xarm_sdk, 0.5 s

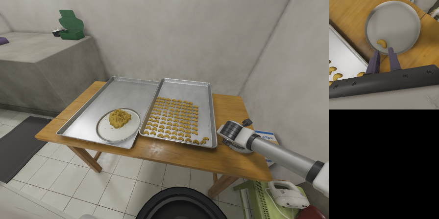R 682 -190 66, 50 -28 -82, -49 -87 0, 21. Base. Camera 248 25 616, 68 22 -70, 30 -95 0
arm.set_servo_cartesian([682.4, -189.7, 66.5, 180.0, -35.3, -29.4])
arm.set_gripper_position(165)
base.move(0.0, 0.0, 0.0)

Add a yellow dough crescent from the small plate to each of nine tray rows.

arm.set_servo_cartesian([692.9, -195.2, 51.8, 179.7, -35.3, -26.9])
base.move(-0.1, 0.0, 0.0)
